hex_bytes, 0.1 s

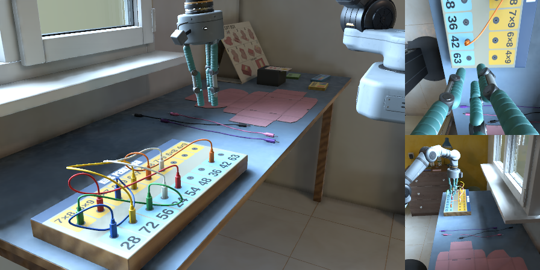R 16 244 900, 11 99 0, -98 11 -17, 24. Camera 430, 0 35 94, 100 0 0

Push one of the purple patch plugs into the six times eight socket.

6F372489389B8DA74DCFC
